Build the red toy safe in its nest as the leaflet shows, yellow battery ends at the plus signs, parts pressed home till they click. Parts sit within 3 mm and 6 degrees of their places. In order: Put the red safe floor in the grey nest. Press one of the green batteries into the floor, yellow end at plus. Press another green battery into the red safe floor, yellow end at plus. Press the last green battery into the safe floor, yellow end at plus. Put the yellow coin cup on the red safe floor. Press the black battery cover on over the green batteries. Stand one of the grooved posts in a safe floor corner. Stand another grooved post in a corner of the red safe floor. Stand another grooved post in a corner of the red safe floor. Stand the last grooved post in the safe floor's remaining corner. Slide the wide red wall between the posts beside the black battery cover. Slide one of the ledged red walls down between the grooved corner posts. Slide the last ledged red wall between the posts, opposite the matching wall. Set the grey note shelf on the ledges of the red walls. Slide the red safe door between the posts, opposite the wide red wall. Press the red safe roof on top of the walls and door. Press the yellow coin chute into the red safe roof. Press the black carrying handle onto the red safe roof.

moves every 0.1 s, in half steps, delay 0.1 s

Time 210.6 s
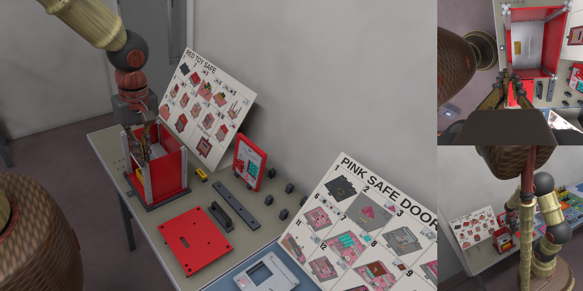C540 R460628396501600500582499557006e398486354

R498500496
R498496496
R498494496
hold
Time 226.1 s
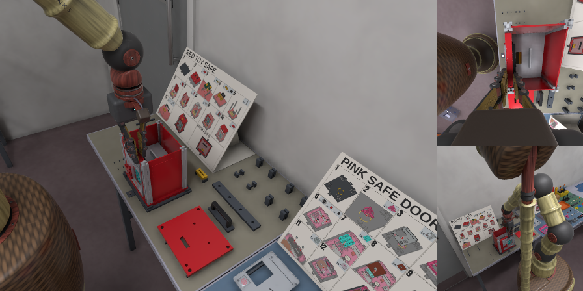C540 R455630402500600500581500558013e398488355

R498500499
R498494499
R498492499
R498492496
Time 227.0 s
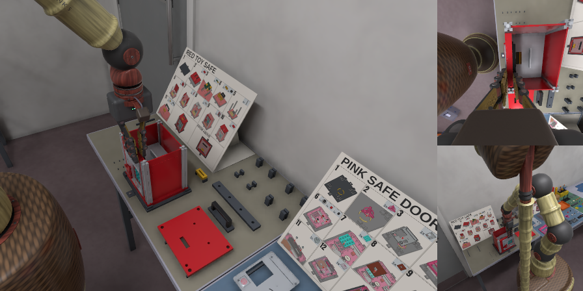C540 R455630403500600500581500558013e397488355

hold
R499496497500500500500
hold
hold
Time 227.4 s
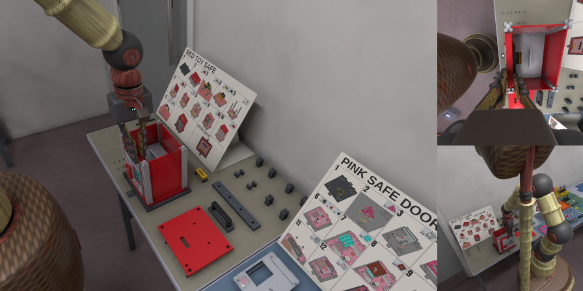C540 R455630403500600500581500558018e397488355

hold
hold
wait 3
R501500496
hold
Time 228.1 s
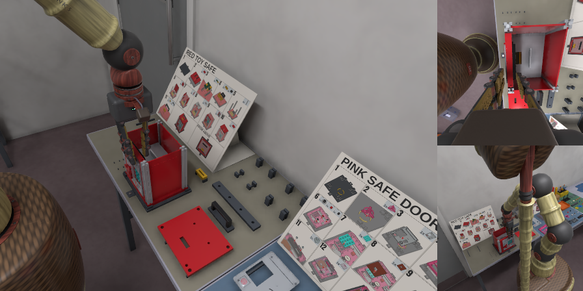C540 R455630402500600500581500558030e397488355

Re497506498
hold
hold
R499476494500500500509
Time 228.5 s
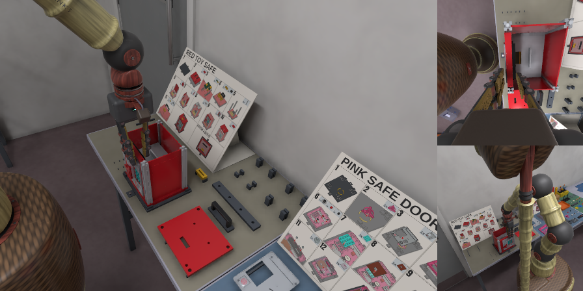C540 R455630402500600500581500558030e397488355

R501454488501500498500
R512450465502500497500
R522466435503500495500
R537494414504502493500
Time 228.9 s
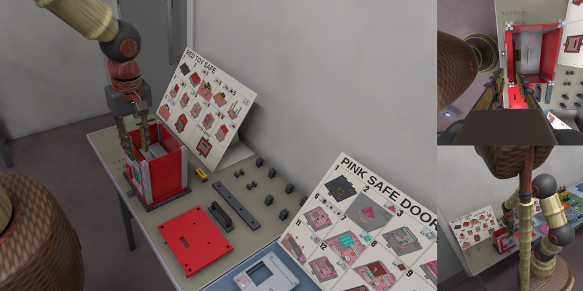C540 R457623398502600501581498558033e390486348

R544520409506502492500
R548550419504500491500
R550570430504500491500
R551578435505502489500
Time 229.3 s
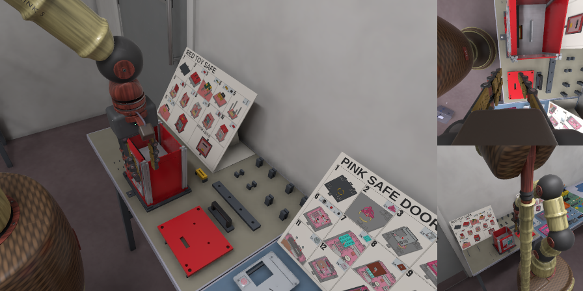C540 R465627382506600506581492558039e391487347

R552576434505502489500
R551574431503500488500
R550574433503500488500
R543582440505502489500
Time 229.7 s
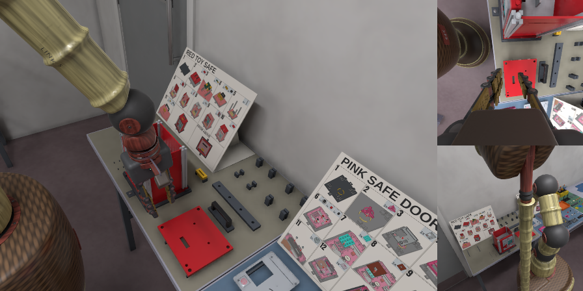C540 R476643369512599510581484557039e405492348

R535586449504502491500
R521578466501502491500
R507560483
R499534494
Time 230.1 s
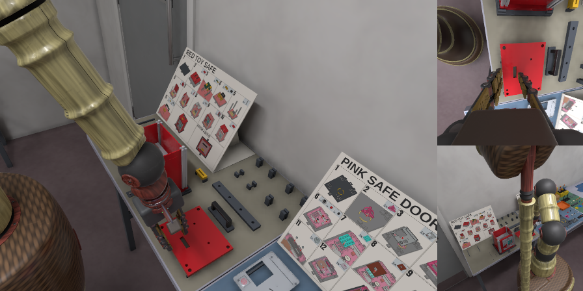C540 R484662359518597514580477555039e418506345

hold
hold
R497498501
hold
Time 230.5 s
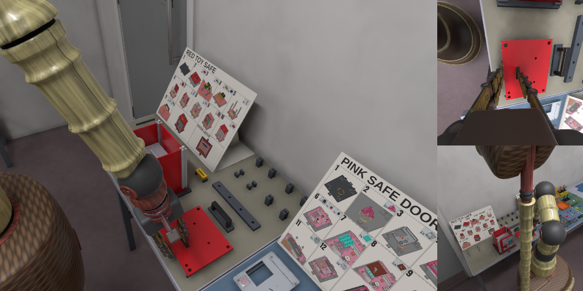C540 R484665359519597513580477555039e418507345

hold
hold
R499498502
hold
hold
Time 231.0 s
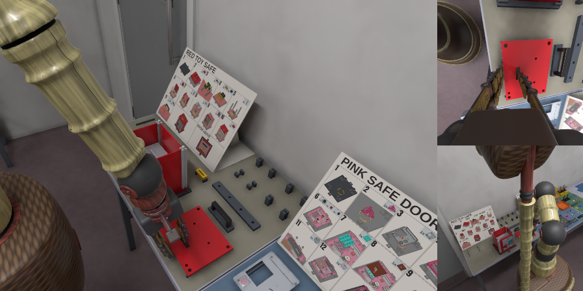C540 R484665359519597513580477555039e419507345

hold
R497506501501498498500
R497516501
R497518501
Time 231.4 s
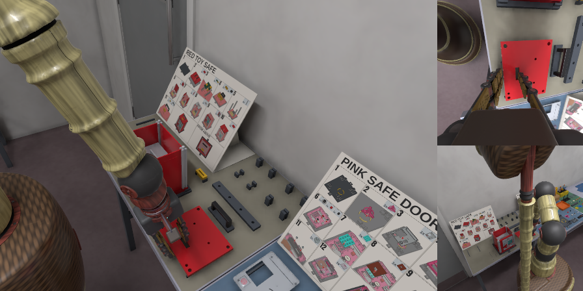C540 R484666359519597513580477556039e418508345

R500514500500500500500
R498508499
hold
R497502501500500500483
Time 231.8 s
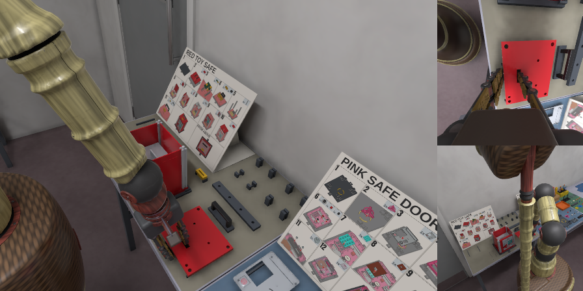C540 R484669359519597514579476556039e419511345

hold
hold
hold
hold
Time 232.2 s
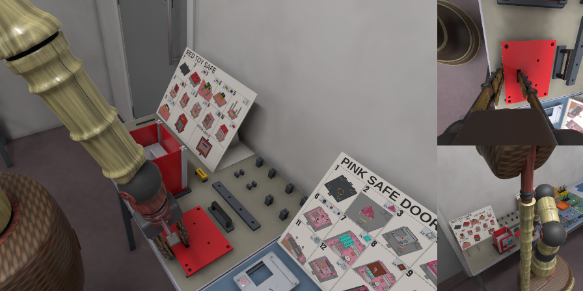C540 R484669360520597514579476556037e419511345

hold
hold
hold
hold
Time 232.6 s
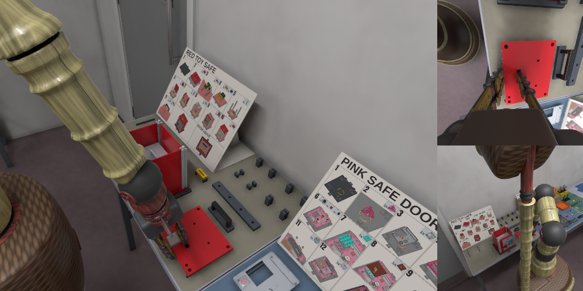C540 R484669360520597514579476556032e419511345

hold
hold
hold
R497474498
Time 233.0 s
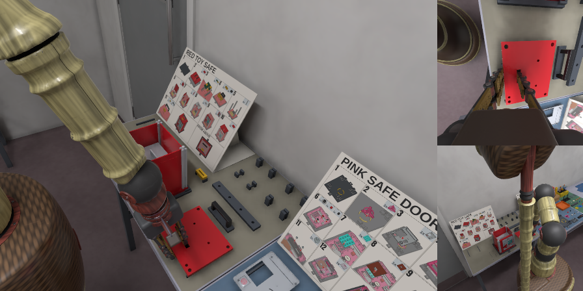C540 R484669360520597514579476556032e419511345

R496444499
R497410508
R492394516
R489386524
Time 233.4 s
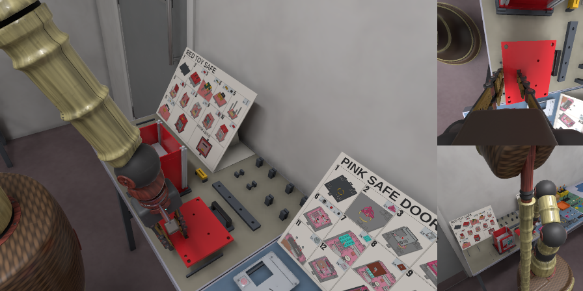C540 R483656361520597514579476556032e414504345

R485388533
R481392545
R477398555
R471406565
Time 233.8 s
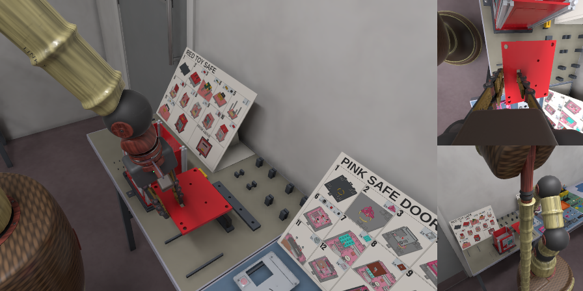C540 R480634368520597513579476556032e399491345

R463414572
R455428581
R448446588
R442472593
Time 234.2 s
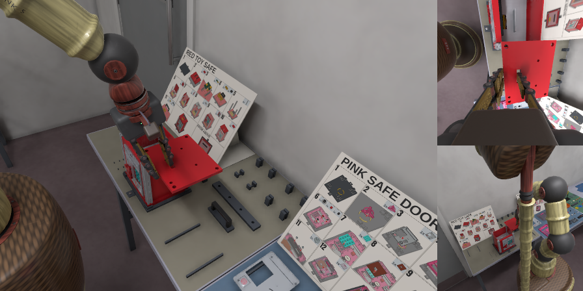C540 R472618384520597512580476556032e385486344

R442490596503498502500
R442506596
R448516591
R462530564
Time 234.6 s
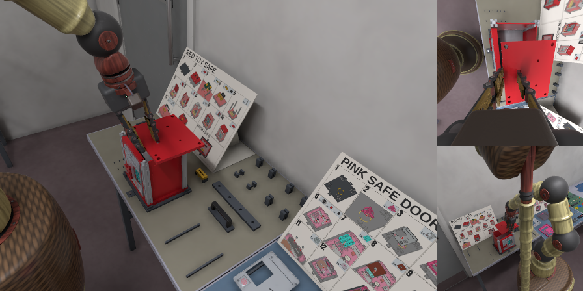C540 R460618404520597512579477556032e383485343

R476534535
R489522512
hold
hold
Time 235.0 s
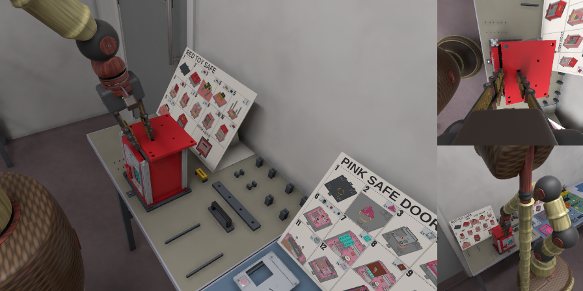C540 R456624412519597513579477556032e387486348

hold
hold
hold
hold
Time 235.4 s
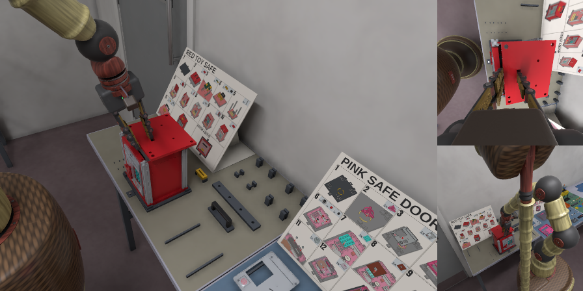C540 R456624411519597514579477556032e387486348

R501498496
hold
hold
hold
R483498496
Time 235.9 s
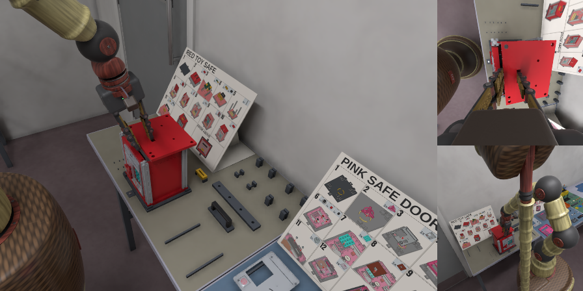C540 R456624411519597514579477556032e387486348

R468500493501500498500
R468502490
R478502493
R491504496
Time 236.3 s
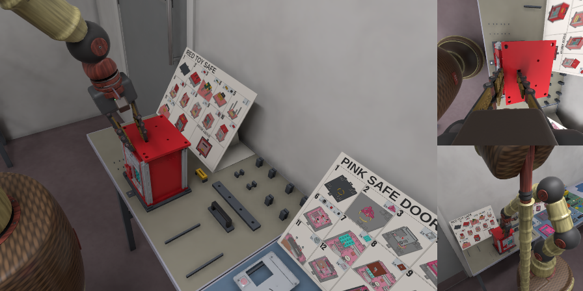C540 R451624410520597514579475556032e384486345

R497506498
R499506497
R499504497
R498502496
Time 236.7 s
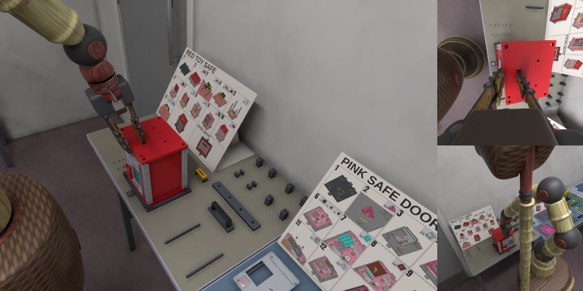C540 R450626410520597514579476556032e385487346

R499500497
hold
R499498497
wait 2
R498498496500500500510
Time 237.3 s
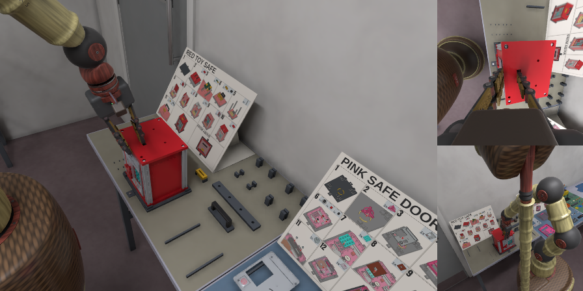C540 R450627410520597514579476556032e385487346

R498496496500500500507
hold
hold
hold
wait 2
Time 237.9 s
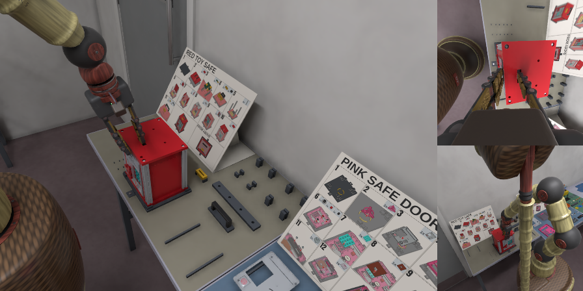C540 R450627410520597514579476556039e385487346

hold
R498480496
R499464497499500502491
R516464508494500508500
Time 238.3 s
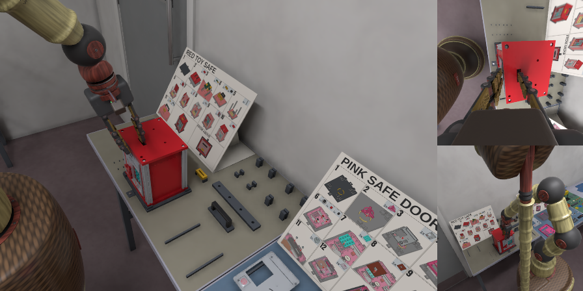C540 R450623410520597513579476556039e383486344

R538480523488500518489
R555496537483500525500
R557508541483500525500
R541514528489500517500
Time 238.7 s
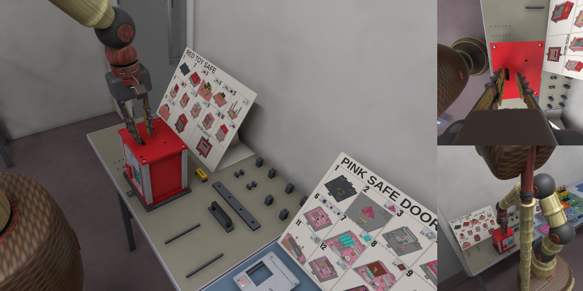C540 R458621416506600504581492558028e393486354

R519516511494500508500
R503514499499500502500
R498516496
R499518497
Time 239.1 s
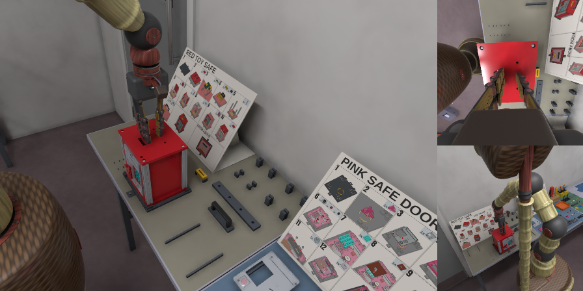C540 R462625419500600500581500558028e404489363

R499526497
R499528497
hold
hold
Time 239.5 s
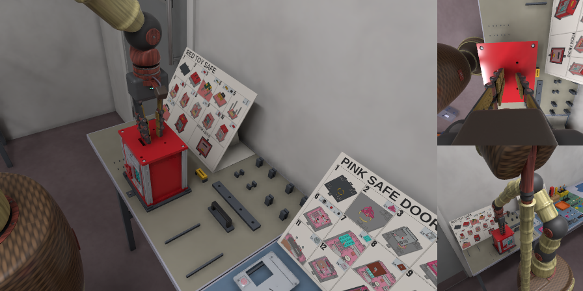C540 R462625419500600500581500558029e405489364

R498502496
R502480497501500498507
R519458501
R538448504
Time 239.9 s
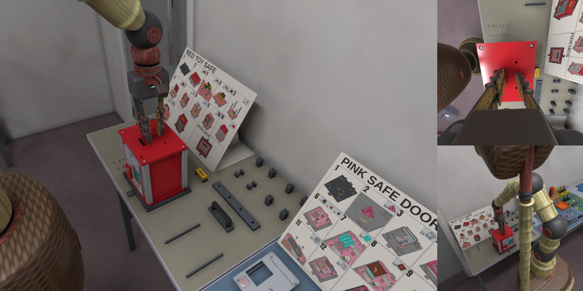C540 R463623419500600500581500558028e404489363

R569462513
R594486522
R606512526
R600534520
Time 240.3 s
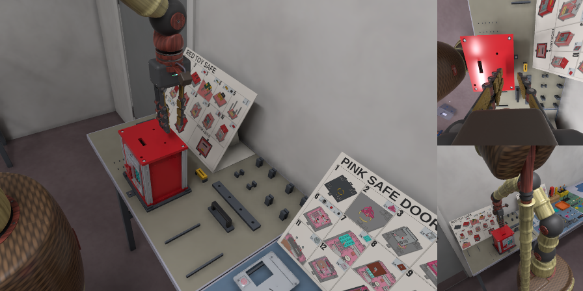C540 R479618423500600500581500558036e410489366

R580558511
R555582504501500498500
R534600499
R522608500
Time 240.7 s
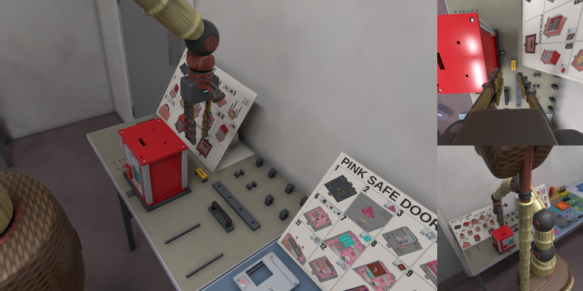C540 R495635426499600500582501558036e429501377

R513610499
R507608497
R502588497
R499564497
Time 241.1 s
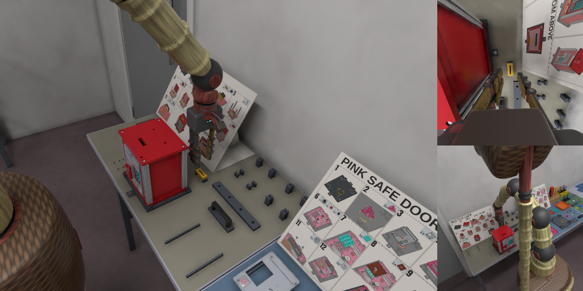C540 R498655426499600500581501558036e437510382

R497532498
R497510498
hold
hold
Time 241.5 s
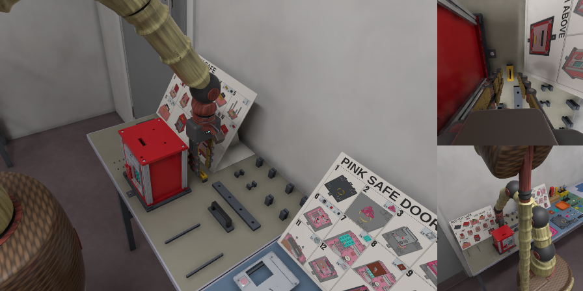C540 R498662426500600500581500558036e440515384

R499508497
R499520497
R498524499
R500518500
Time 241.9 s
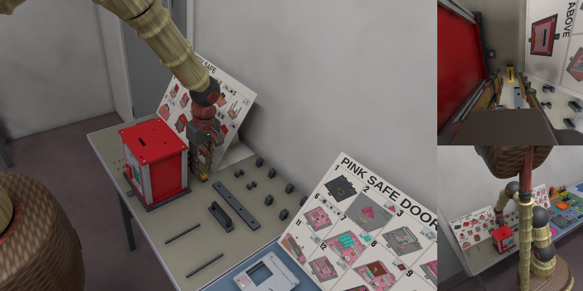C540 R498665426500600500581500558036e441516385

R499508497
R498502496
hold
R499496497500500500464
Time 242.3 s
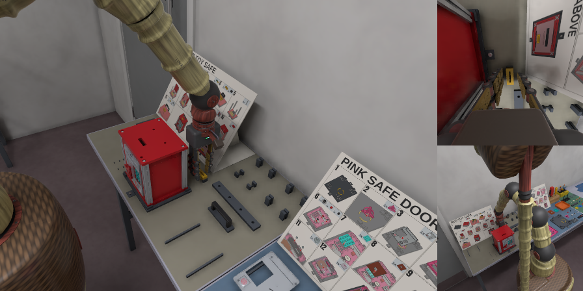C540 R498667427500600500581500558036e442518386

hold
hold
hold
hold
hold
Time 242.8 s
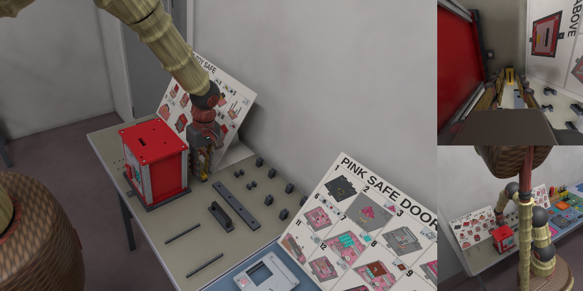C540 R498667427500600500581500558025e442518386

hold
hold
hold
hold
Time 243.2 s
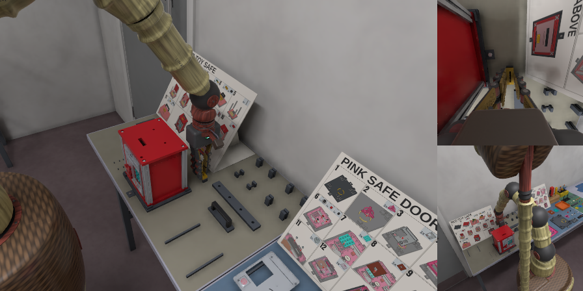C540 R498667427500600500581500558017e442518386

hold
hold
R499474497
R498448499
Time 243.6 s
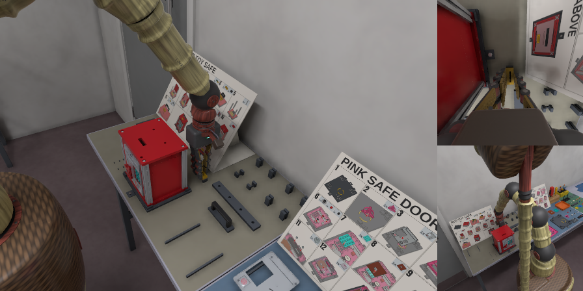C540 R498667427500600500581500558017e442518386

R498418499503500499500
R495404497504500498500
R493394496506500499500
R488392497506500499500
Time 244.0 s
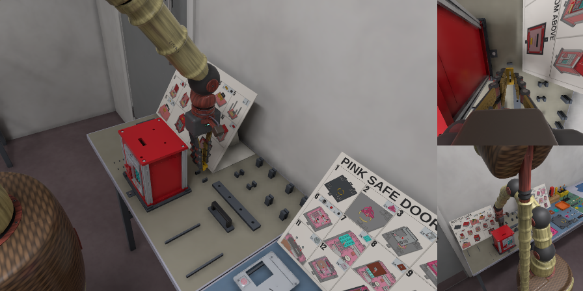C540 R497652427502600502581498558017e436509381

R483392496506502499500
R475394495506502499500
R458400491506500499500
R443410488506500499500
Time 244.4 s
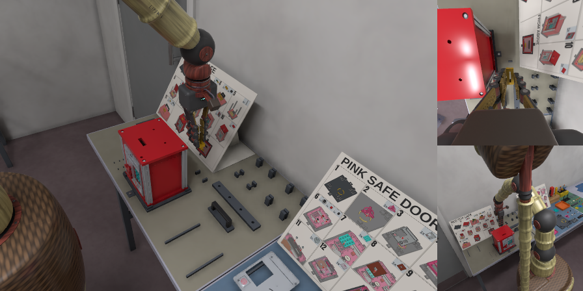C540 R493631426503600506582494557017e424497373

R424432477506500499500
R412454469506500499500
R403474461506500499500
R403486458506500499500
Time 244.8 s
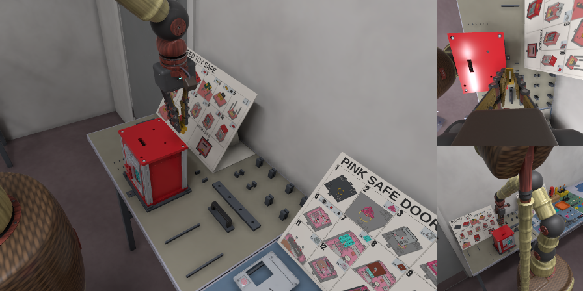C540 R479616422506599511582489557017e407488361

R406498461506500499500
R414506466504500501500
R440520474
R470528487
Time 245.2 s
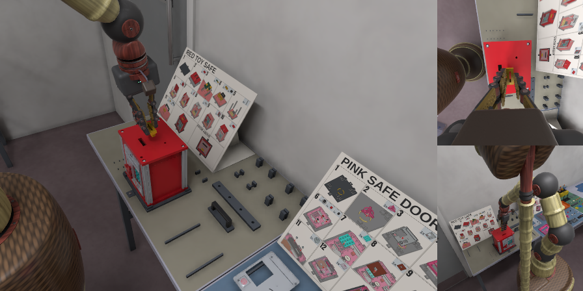C540 R459615414508599515582485556017e390484350

R492522494
R499506497502500501500
R498496496
hold
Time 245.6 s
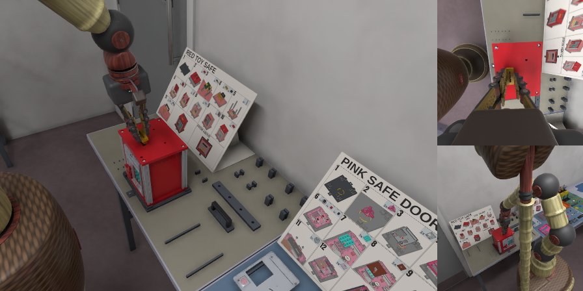C540 R456620413506599515582486556017e390485350

hold
hold
R501502498
R499506497498500499500
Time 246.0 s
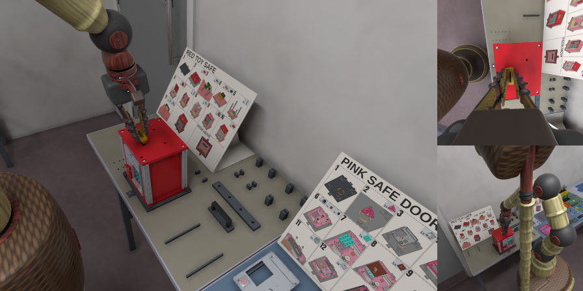C540 R455619413507599516582486556017e390485349

R498506496
R498502496
R499500497
hold
